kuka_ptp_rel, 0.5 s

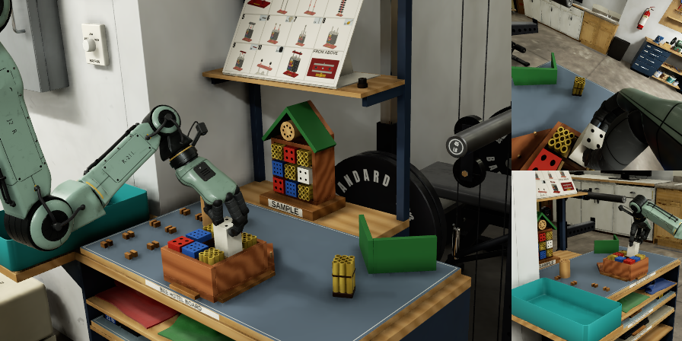R joints -2 4 110 -34 -102 89, 542 -97 876, 24 7 -97, -5 -100 -8, 38, tips 20 26 148, 31 83 149, 8 83 150, -13 51 67. Torso joints 687. Base. Camera -482 -1098 1473, 71 63 -32, 65 -76 -6

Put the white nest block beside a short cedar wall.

PTP_REL {A1 -3.21, A2 2.31, A3 -10.04, A4 -4.16, A5 1.52, A6 3.19}
GRIP(23.6)
